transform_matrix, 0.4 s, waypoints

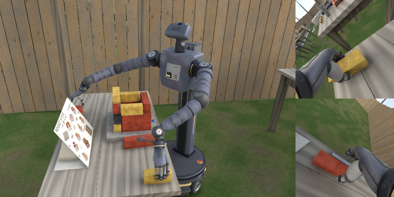R 632 -522 109, 0 0 -100, 77 -64 0, 72, tips 15 3 124, 21 90 125, 4 90 125, -12 91 122, -28 92 108. L 710 371 45, 1 0 -100, -64 -77 0, 44, tips 15 -16 124, 21 -76 125, 4 -76 125, -12 -76 121, -28 -76 109. Base. Camera 1464 1002 951, -66 -62 -43, -68 73 0
right matrix: 0.637 0.771 -0.001 0.632 0.771 -0.637 0.000 -0.522 0.000 -0.001 -1.000 0.109; gripper: 0.072; thumb: 0.015 0.003 0.124; index: 0.021 0.090 0.125; middle: 0.004 0.090 0.125; ring: -0.012 0.091 0.122; little: -0.028 0.092 0.108
left matrix: 0.767 -0.642 0.008 0.710 -0.642 -0.767 -0.001 0.371 0.007 -0.004 -1.000 0.045; gripper: 0.044; thumb: 0.015 -0.016 0.124; index: 0.021 -0.076 0.125; middle: 0.004 -0.076 0.125; ring: -0.012 -0.076 0.121; little: -0.028 -0.076 0.109
base: 0.000 0.000 0.000

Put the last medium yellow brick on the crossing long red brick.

right thumb: 0.014 0.003 0.124; ring: -0.012 0.090 0.122
left matrix: 0.767 -0.642 0.008 0.711 -0.642 -0.767 -0.001 0.371 0.007 -0.004 -1.000 0.047; gripper: 0.029; thumb: 0.017 -0.048 0.115; index: 0.020 -0.057 0.122; middle: 0.004 -0.065 0.123; ring: -0.012 -0.073 0.121; little: -0.028 -0.074 0.109
